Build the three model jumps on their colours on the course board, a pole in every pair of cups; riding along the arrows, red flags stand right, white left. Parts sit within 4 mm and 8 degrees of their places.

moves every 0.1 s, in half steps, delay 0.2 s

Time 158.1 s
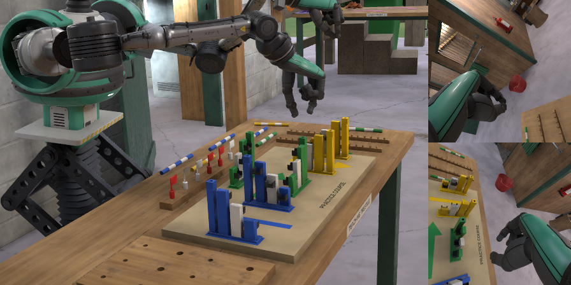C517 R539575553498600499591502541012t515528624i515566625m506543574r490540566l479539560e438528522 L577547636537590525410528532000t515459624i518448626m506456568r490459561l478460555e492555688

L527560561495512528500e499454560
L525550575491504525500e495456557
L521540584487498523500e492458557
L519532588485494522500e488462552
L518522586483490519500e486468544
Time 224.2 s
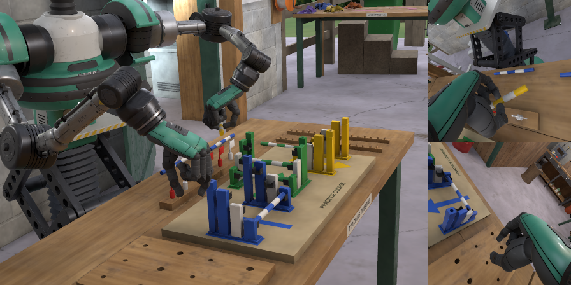C517 R480590487498600500600502494012t515528624i515566625m506543574r490540566l479539560e396578528 L501603629501600502595499530001t518465606i519443607m506455563r490458556l478459551e494539705

L562490484499424498500
L560492485497424499500
L559494486497422499500
L556498485500422500500
Re500502500 L556500485500424500500e484502516
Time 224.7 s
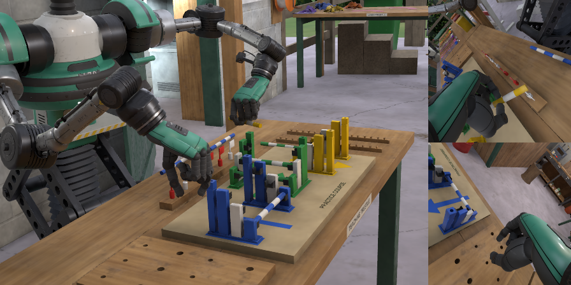C517 R480589487498600500600502494012t515528624i515566625m506543574r490540566l479539560e396578528 L517601625500600502553499585001t518465606i519443607m506455563r490458556l478459551e489536711

L558500484499424498500
L559500483499424498500
L558500484499424498500
L560500485501424497500
L562500484501424497500
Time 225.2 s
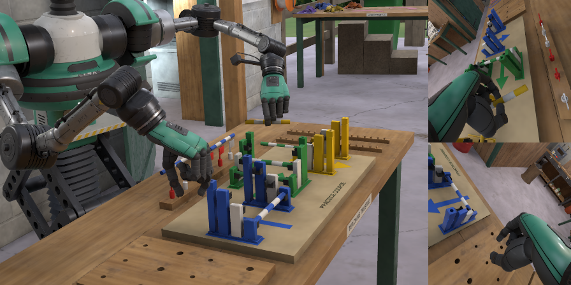C517 R480589487498600500600502494012t515528624i515566625m506543574r490540566l479539560e396578528 L533601621499600501486498599001t518465606i519443607m506455563r490458556l478459551e487536713

L563500481499424498500
L566502479499424498500
L573504478501424497500
L574510480501430497500
L567520481501440497500
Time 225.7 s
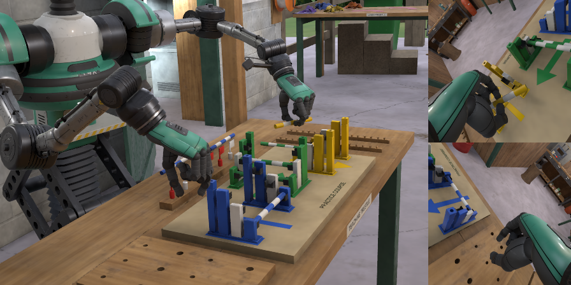C517 R480589487498600500600502494012t515528624i515566625m506543574r490540566l479539560e396578528 L549601617499600501430499572001t518465606i519443607m506455563r490458556l478459551e492538707

L545530487502460499500
L523532492502478499500
L506522499
hold
hold
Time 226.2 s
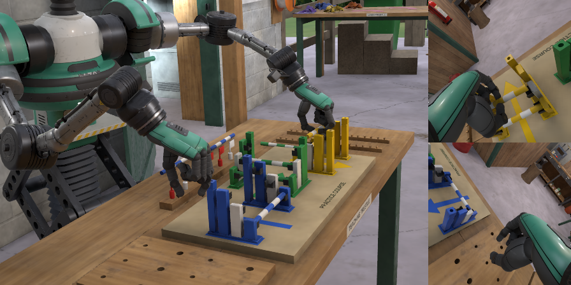C517 R480590487498600500600502494012t515528624i515566625m506543574r490540566l479539560e396578528 L559608614499600501411499545001t518465606i519443607m506455563r490458556l478459551e498542699

hold
L502502499499496498500
L503506496497492499500
L501510497
L500512500
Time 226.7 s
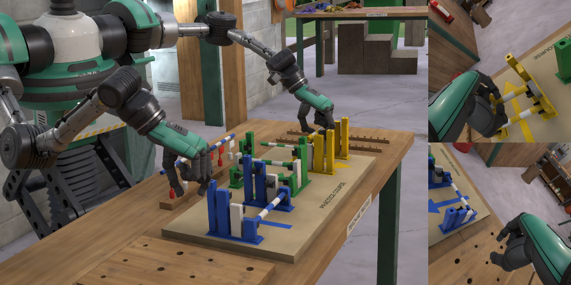C517 R480589487498600500600502494012t515528624i515566625m506543574r490540566l479539560e396578528 L559608614500600500410500543001t518465606i519443607m506455563r490458556l478459551e499542699

L500516500
L500518500
L500518500
L500516500
hold
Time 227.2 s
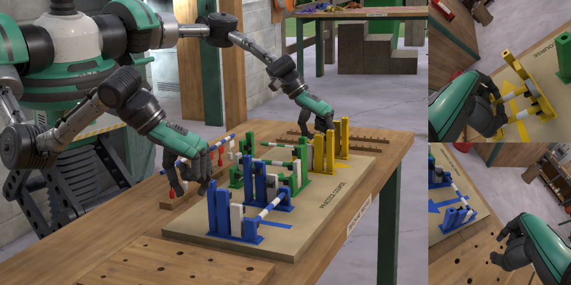C517 R480589487498600500600502494012t515528624i515566625m506543574r490540566l479539560e396578528 L560613614500600500409500542001t518465606i519443607m506455563r490458556l478459551e499543698

L498502501t502495499i501506497r500499500
hold
hold
L500502500t500496499i500504498
Lt500499499i500501499
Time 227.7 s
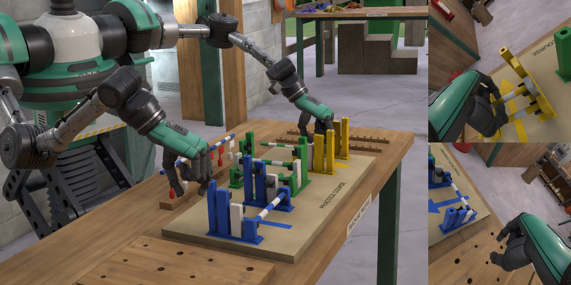C517 R480589487498600500600502494012t515528624i515566625m506543574r490540566l479539560e396578528 L559614614500600500409500542001t519465607i519443607m506455563r490457556l478459551e499543698

Lt500500499i500499500
L500500500t500501500i500499500
L500498500t500502500i500498500
L500494500t500501500i500501500
L500480500t500503501i500497500
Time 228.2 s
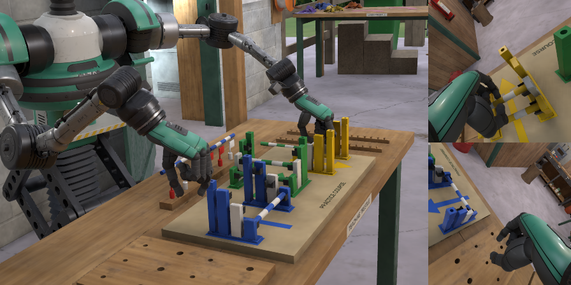C517 R480590487498600500600502494012t515528624i515566625m506543574r490540566l479539560e396578528 L559614614500600500409500543003t518467606i519441607m506455563r490457556l478459551e499543698

L497464504500498500500t500505501i499494500m500501504r500502503l500501501
L490454519500490500500m500502507r500503504l501502505
L480452538500480500500t499502499i499496500m500502507r500502507
L465466565500462500500m500500506l500501503
L454484587501444502500m500499505r500500504l500500502
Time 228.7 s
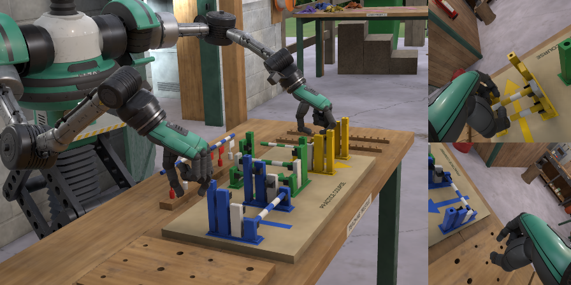C517 R480590487498600500600502494012t515528624i515566625m506543574r490540566l479539560e396578528 L557605618500600500407500536010t518472607i518435607m506458569r490460561l479461555e497541702

L448496597501432502500l500500502
L447500598501428502500r500500502
Re500500500 L450502596503424501500l500500502e469492531
L450506596504422503500
L451512593501424502500
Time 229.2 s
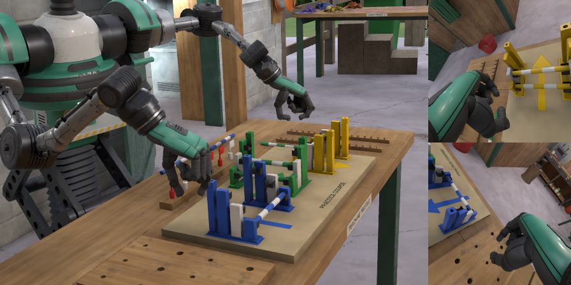C517 R480589487498600500600502494012t515528624i515566625m506543574r490540566l479539560e396578528 L544603642501600499403501477011t517472606i518434608m506457574r490460566l478461558e486536713

L449522594502426504500
L452538591502432504500
L455554584501440502500
L467568564503456501500
L477572542503470501500
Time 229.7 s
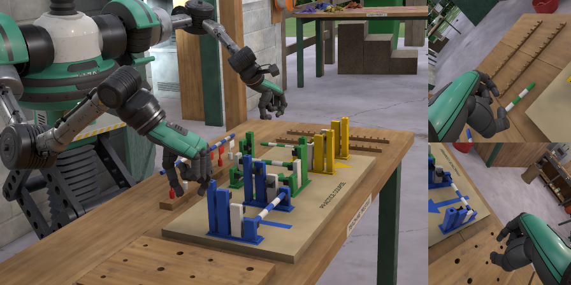C517 R480589487498600500600502494012t515528624i515566625m506543574r490540566l479539560e396578528 L532610666501600500436500423011t517472606i518434608m506457574r490460566l478461559e480533719

L488562520501484502500
L495546507501492502500
L497524504
hold
hold
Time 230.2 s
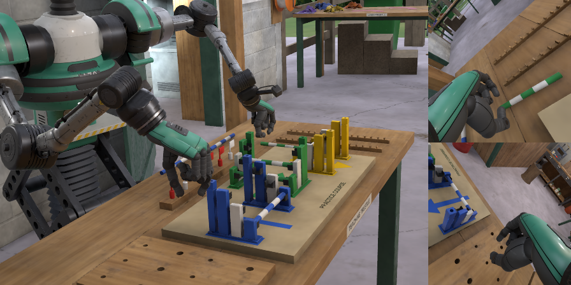C517 R480590487498600500600502494012t515528624i515566625m506543574r490540566l479539560e396578528 L529624672500600501448501415011t517472606i518434608m506457574r490460566l478461559e483535716

hold
L503510496499500498500
L504522495
L503528496499500498500
L502528499t500497500i500502500
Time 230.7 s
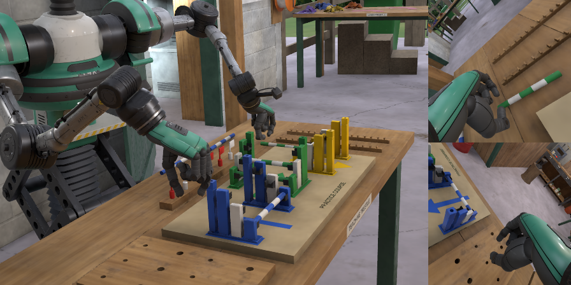C517 R480589487498600500600502494012t515528624i515566625m506543574r490540566l479539560e396578528 L529627672501600501448501415011t517472606i518434608m506457574r490460566l478461559e484536715

L500522500t500498500
L500516500t501495498i501505498m500500498r500500498l501500498
Lt500497500i500504500m500500501r499500500l501500501
L500502500t500497501i500504501m500500501r500500501
Li500503501l500500501
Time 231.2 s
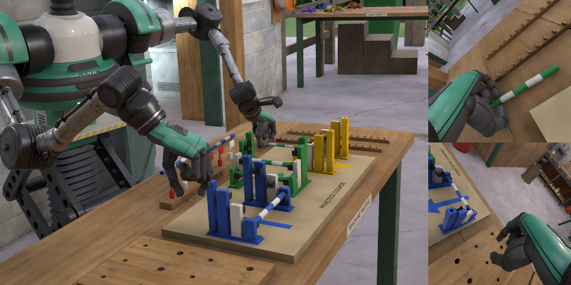C517 R480589487498600500600502494012t515528624i515566625m506543574r490540566l479539560e396578528 L529632671501600500448501415005t518467605i518439606m507457573r490460565l479461558e486537714

Lt500498500i500504500
Lt500497500i501505501
Lt500500499i500501500
Lt501495497i501505497m500500498r500500498l500500498
Lt501490494i501509494m500500497r500500497
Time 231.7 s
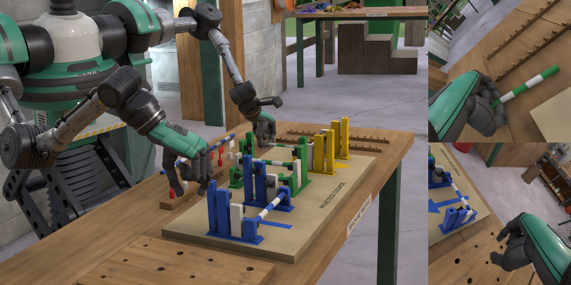C517 R480589487498600500600502494012t515528624i515566625m506543574r490540566l479539560e396578528 L529632671502600500448501415002t517466607i518442608m507457574r490460566l479461559e486537714

Lt501489494i502510494m500500497r500500497l501500497
Lt501489495i502510495m500500497r500500497
L500498500m500500497r500500497l501499498
L500494500m500500497r500500497l500500498
L500478500i502511495m500500497r500500497l500500498
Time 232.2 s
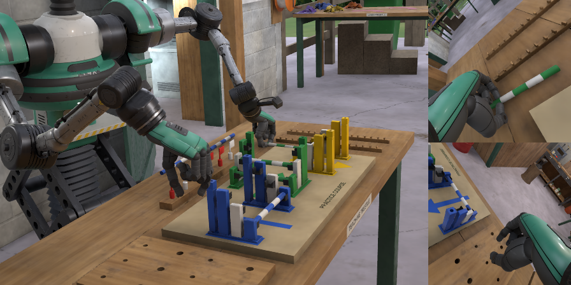C517 R480589487498600500600502494012t515528624i515566625m506543574r490540566l479539560e396578528 L529632671501600500448501415000t518464605i519443607m507457570r490460562l479460556e486537714

L499458498500502500500
L499434494500510500500m500500497r500499497l500499498
L501414486500520500500e464486526
L504404470500532500500i502510493m500500497l500499498
L504406452500544500500m500499498r499499499
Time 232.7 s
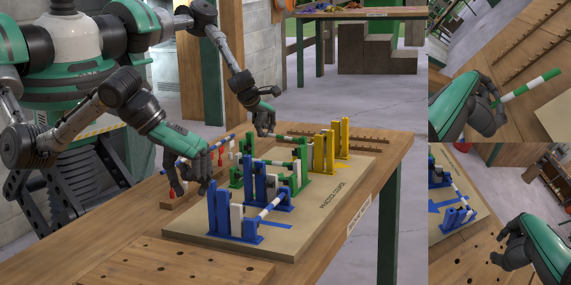C517 R480589487498600500600502494012t515528624i515566625m506543574r490540566l479539560e396578528 L530616669501600500440501420000t518464606i519444608m507456565r491459557l479460552e481534718

L505418434503560501500
L507432421502570499500
L507452416500576500500i502510494m500499499r500499499l500499499
L508466418500578500500
L507476421500578500500
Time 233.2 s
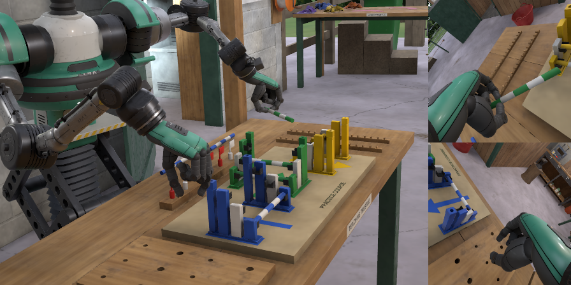C517 R480590487498600500600502494012t515528624i515566625m506543574r490540566l479539560e396578528 L531598650501600501405501468000t518464606i519444607m507455563r490458556l478458551e477532720

L506482424498578501500
L507488425498578501500e507508496
L505492426498578501500
L505496426498578501500
L506498428498578501500
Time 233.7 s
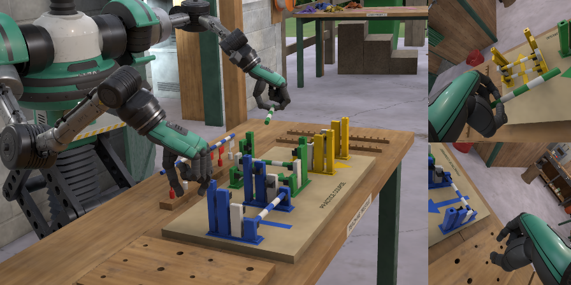C517 R480589487498600500600502494012t515528624i515566625m506543574r490540566l479539560e396578528 L533594632500600502405500531000t518464606i519444607m507455562r490458556l478458551e480533719

L508500427497578499500
L507500425497576499500
L507500425498576501500
L509500424498578501500
L509500420498578501500
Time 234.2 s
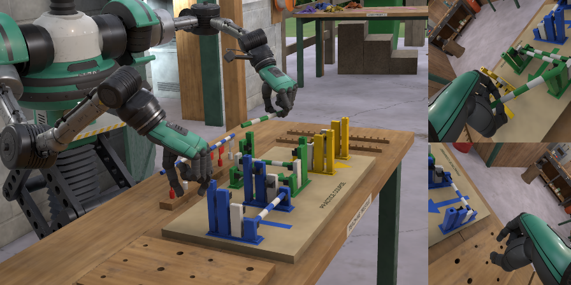C517 R480589487498600500600502494012t515528624i515566625m506543574r490540566l479539560e396578528 L534594613500600502448498585000t518464606i519444607m507455562r490458556l478458551e490536710

L508502418500578500500
L507500414499578498500
L507502409499576498500e555522388
L507510409499570498500
L507518416499558498500
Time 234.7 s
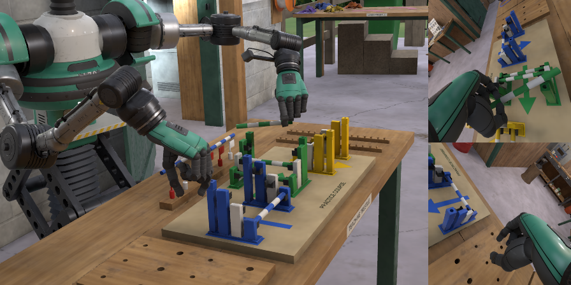C517 R480589487498600500600502494012t515528624i515566625m506543574r490540566l479539560e396578528 L536595588500600502523498597000t518464606i519444607m507455562r490458556l478458551e505543686

L504528445498538501500
L503530476500518500500
L502522495499506498500
hold
hold
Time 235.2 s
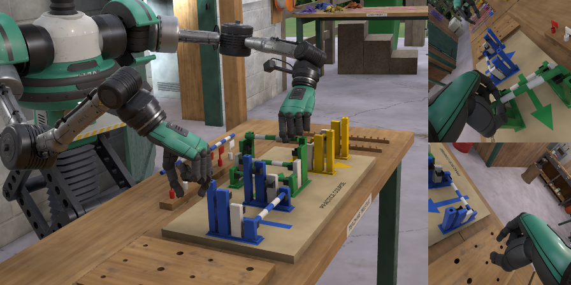C517 R480589487498600500600502494012t515528624i515566625m506543574r490540566l479539560e396578528 L537601578500600501546499589000t518464606i519444607m507455562r490458556l478458551e509548668

hold
L501500502502496504500
L501502502504494507500
L501506502
L500510500501498502500
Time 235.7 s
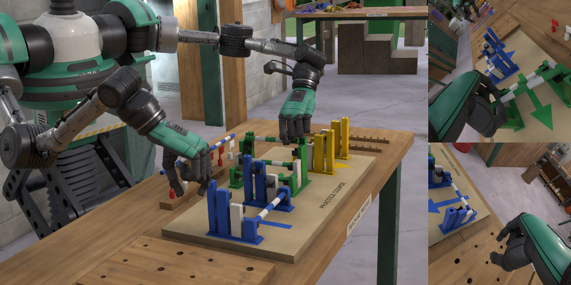C517 R480590487498600500600502494012t515528624i515566625m506543574r490540566l479539560e396578528 L537601578498600502544499590000t518464606i519444607m507455562r490458556l478458551e509548668

L500516500
L500520500
L500520500
L500516500
hold
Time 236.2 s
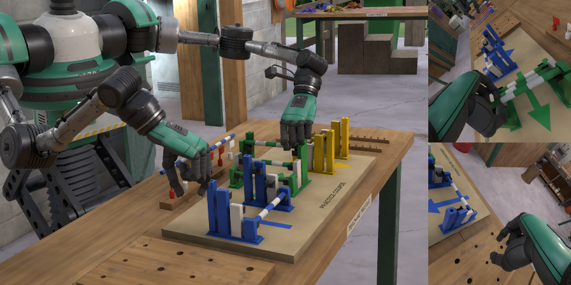C517 R480590487498600500600502494012t515528624i515566625m506543574r490540566l479539560e396578528 L537606578497600503543499590000t518464606i519444607m507455562r490458556l478458551e509550667

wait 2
L498500501
R498498501500502500500 Lt502492496i502508495r500499500
R492494507500514496500e481516499 Lt501497499i501503499
R485492510499530489500e460534502 L500500500t500501500i499500500r500501500
R478494519495550482500 Lt499501500i499499500r500501500
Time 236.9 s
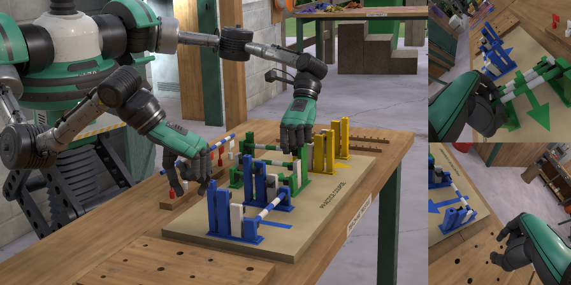C517 R480589487499600500599501490012t515528624i515566625m506543574r490540566l479539560e395579528 L537607578497600503543499590001t518465606i519443607m507455562r490457556l478458551e509550667

R475494525491566480500 Lt500502500i500498499
R474496528488574479500 L500496500t500502500i500498499
R479498528486576478500e467550548 L500494500
R480500527482576480500e475536537 L500482500t500505500i499494500m500501504r500501502l500501501
R480500527481576483500e486520524 L497468504500502500500t500504500m500501506r500501506l501502505e502482504
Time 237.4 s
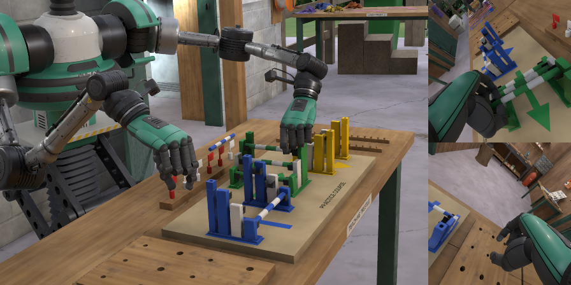C517 R475588493515598487576480438012t515528624i515566625m506543574r490540566l479539560e384594538 L537607578497600503543499590005t518468606i518440607m507455562r490458556l478458551e509550667

R481502528480572488500e504512520 L493462516500508500500i499496501m500500506r500501505l500501504
R483500528479564491500e515500506 L485464535500520500500m500500506l500500504
R487500526484550495500e517496502 L475476562500538500500m500501505r500500502l500501504
R489500517489536497500e519494506 L466488580500556500500m500501504r500500502
R494500510496518500500 L461496590499568498500r500500502l501501503
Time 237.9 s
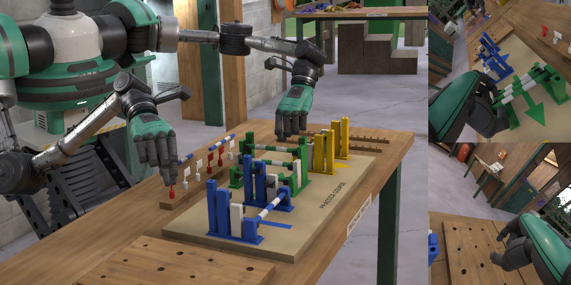C517 R470588499512591461526460412012t515528624i515566625m506543574r490540566l479539560e383597542 L534598585498600503557499582011t518472606i517435608m507456572r490460562l478460557e509546672

R496500502498506501500 L461500590499570498500r500500502
L463502582500562500500r500500502
R500500500 L469508572501550502500r500500502
L479514553501534502500
L486518533501520502500
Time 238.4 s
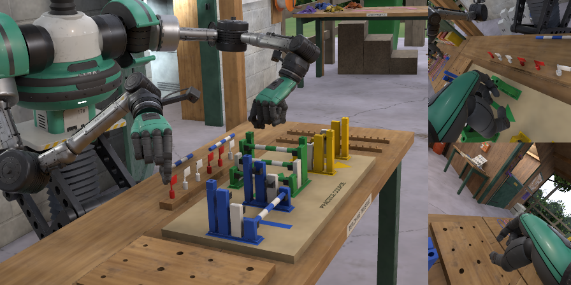C517 R469588500510590458519457412012t515528624i515566625m506543574r490540566l479539560e385596543 L525598607500600502592499540011t518472606i517435608m507457574r490460565l479461560e506546682

L493512516
hold
L500500500
hold
hold
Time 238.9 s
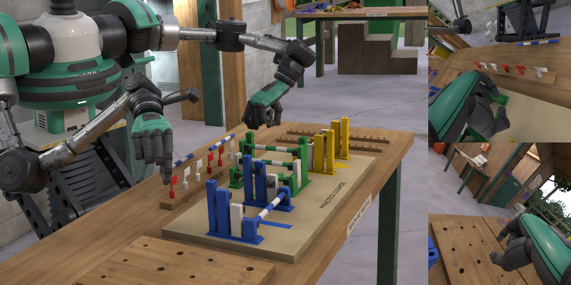C517 R469588501509590458519457412012t515528624i515566625m506543574r490540566l479539560e385596543 L523601611500600503595500532011t518472606i517435608m507457574r490460566l479461560e506546684

B497495500
B491487500
R495500498500500500500 B483478500
B477471500
B473464500
B471460500
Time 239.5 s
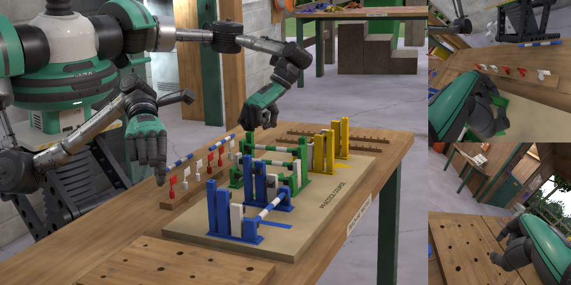C517 R462588499509590458519457412012t515528624i515566625m506543574r490540566l479539560e375596541 L516601610499600503595500532011t518472606i517435608m507457574r490460566l479461560e496546682

B469459500
B469459500
R501498502 B471461500
B475466500
B479472500
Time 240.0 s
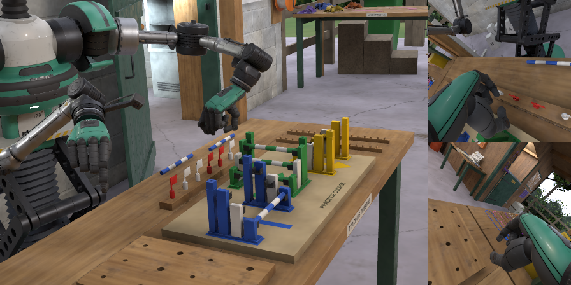C517 R435588494509590458519457412012t515528624i515566625m506543574r490540566l479539560e349596536 L489601605500600503595500532011t518472606i517435608m507457574r490460566l479461560e469546677

B485480500
B491488500
hold
hold
hold
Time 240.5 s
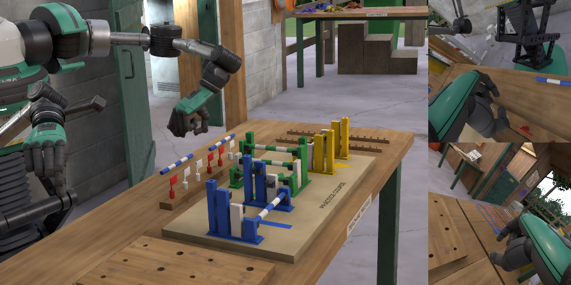C517 R421588492510590458519457412012t515528624i515566625m506543574r490540566l479539560e337596534 L475601602500600503595499532011t518472606i517435608m507457574r490460566l479461560e458546675

hold
hold
L489498517500508500500
L484500538500518500500
L476504561500534500500
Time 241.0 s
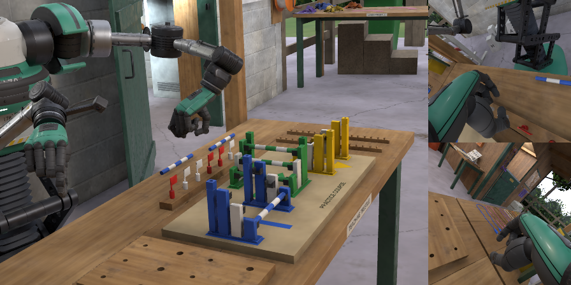C517 R421588492509590458519457412012t515528624i515566625m506543574r490540566l479539560e337596534 L475601603500600503595500532011t518472606i517435608m507457574r490460566l479461560e458546676

L468506579500550500500
L461516590500562500500
L462528592500568500500
L464546584498562501500
L469562572500552500500
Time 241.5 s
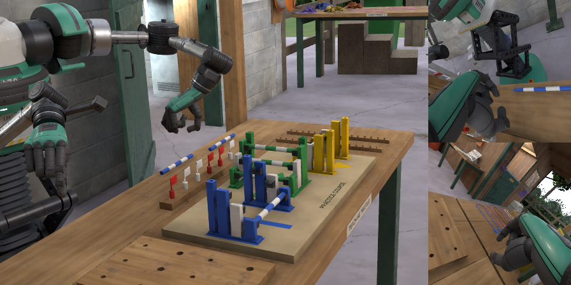C517 R421588492509590458519457412012t515528624i515566625m506543574r490540566l479539560e337596534 L467604624501600502599499485011t518472606i517435608m507457574r490460566l479461560e453544687

L478572551501538502500
L487572530501524502500
L494558515500512500500
L497542506500506500500
L498520501
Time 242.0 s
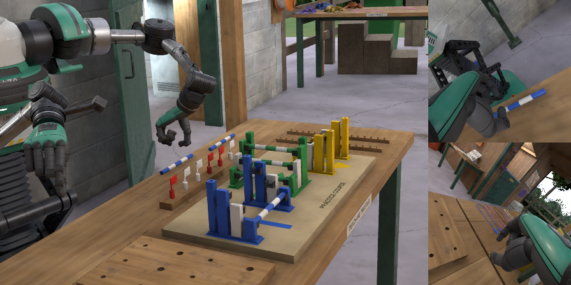C517 R421588492509590458519457412012t515528624i515566625m506543574r490540566l479539560e337596534 L462620636501600501590500456011t518472606i517435608m507457574r490460566l479461560e450545691

L500506500
hold
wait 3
L502510499
L504522500502500499500
L503530501
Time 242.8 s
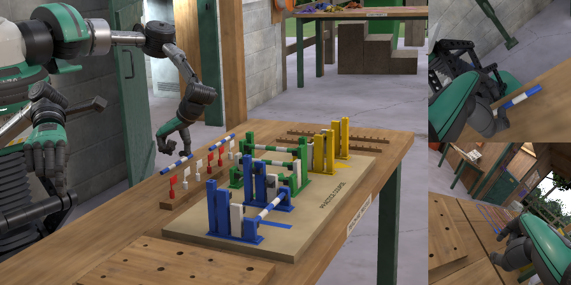C517 R421588492509590458519457412012t515528624i515566625m506543574r490540566l479539560e337596534 L462624636501600501589500454011t518472606i517435608m507457574r490460566l479461560e451546690

L500530500t500497500i500503500
L500524500t500498499i501502499
L500516500t500498500i500502500
L500508500t500497500i501505500m499500501
hold
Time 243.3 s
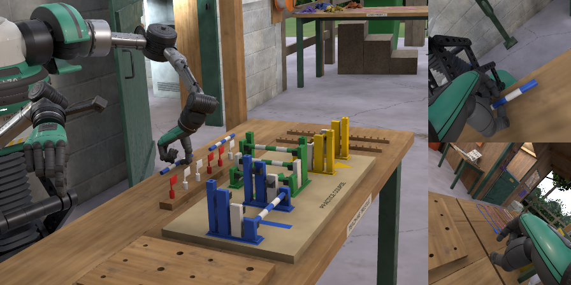C517 R421588492509590458519457412012t515528624i515566625m506543574r490540566l479539560e337596534 L462631636501600502589500454008t518470606i518437608m507457574r490460566l479461560e451549688

L500502500t500497500i501505500
Lt500497500i500505500
hold
Lt500501500i500501500
Lt500499498i500502498m500500498r500500498l500500499
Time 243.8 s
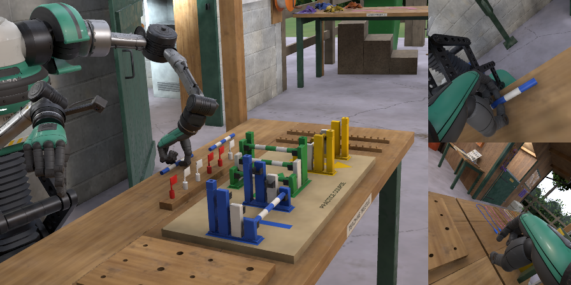C517 R421588492509590458519457412012t515528624i515566625m506543574r490540566l479539560e337596534 L462632637501600502589500454001t518466607i519442608m506457574r490460566l479461560e451549688

Lt501496497i501504497m501500497r500500497l500500497
L500498500m501500497l501500497
L500492500t500495498m500500497r500500497
L500478500t500496499i501504499m500500497r500500497l501499497
L501460497500498500500m500500497
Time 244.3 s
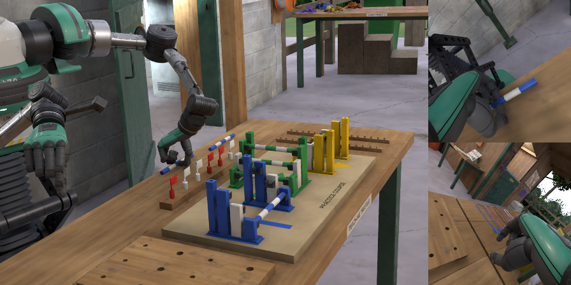C517 R421588492509590458519457412012t515528624i515566625m506543574r490540566l479539560e337596534 L462632636501600502589500454001t518466605i519443606m507457571r490460563l479461557e451549688

L503434494500492500500i500505499m500500497r500500497l500500498
L507414487500484500500t500495498m500500497l500500498
L513406470500474500500m500500497r499499497l500500498
L522408453500464500500e509486488
L531418435500452500500i501505498m500499498l500499499e518490474
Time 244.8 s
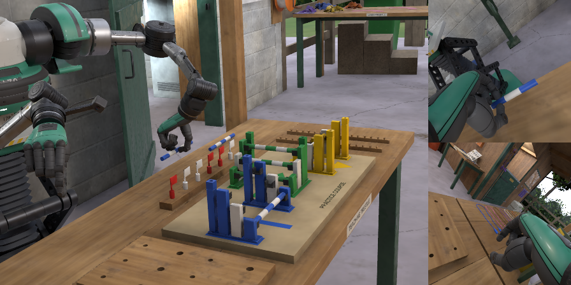C517 R421588492509590458519457412012t515528624i515566625m506543574r490540566l479539560e337596534 L464614633501600502594499465000t517466606i519444608m507457566r490460558l479460553e450544690

L538434420500440500500
L542452411500430500500i501505497m500499498r500499499l500499499
L543464408498426501500
L541476409497424499500
L540486412499422498500r500498499l500499499
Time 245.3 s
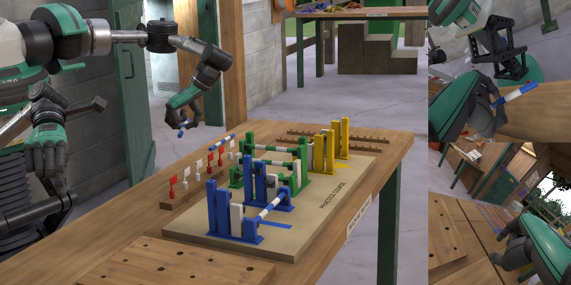C517 R421588492509590458519457412012t515528624i515566625m506543574r490540566l479539560e337597534 L472599615501600503599499513001t517466606i519444608m507455563r490459557l478459552e456544682

L540492414499422498500
L539496417497422499500
L540500419497422499500e506498485
L538502420499422498500e506496485
L538500420499422498500e507496480
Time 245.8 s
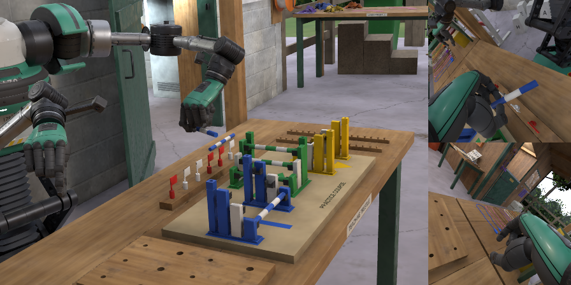C517 R421588492509590458519457412012t515528624i515566625m506543574r490540566l479539560e337597534 L484596590499600502562499579001t517466606i519444607m507455563r490457556l478458551e458545675

L537502418498422496500
L539500417498422496500
L538502415499422498500
L540502414499422498500
L540502412498422496500
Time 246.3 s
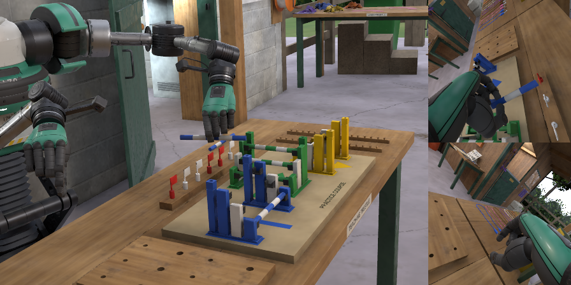C517 R421588492509590458519457412012t515528624i515566625m506543574r490540566l479539560e337596534 L493596570499600502502498600001t517466606i519444607m507455563r490457556l478458550e461545667

L540500407500422496500
L543502403501422497500
L545506400501424497500e494494373
L546516402500430496500e480496360
L540530412500444496500e467506365
